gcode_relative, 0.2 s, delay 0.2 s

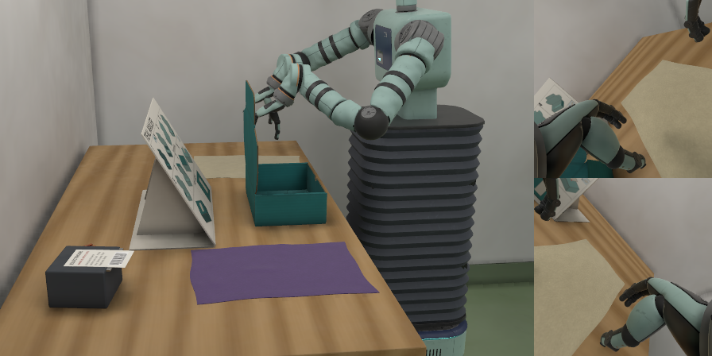R 480 -42 124, 0 0 -100, 100 -2 0, 54, tips 13 6 105, 18 73 106, 3 73 105. L 483 163 123, -1 0 -100, -100 2 1, 54, tips 13 -6 105, 18 -73 106, 4 -73 105. Base. Camera 678 2081 600, -10 -95 -30, -99 10 0

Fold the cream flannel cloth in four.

T1 G91 G1 X16.9 Y3.2 Z-37.0 A0.1 B0.1 C-1.3 S54.2
T2 G91 G1 X21.0 Y-1.3 Z-37.3 A-0.2 B0.2 C-1.7 S54.0
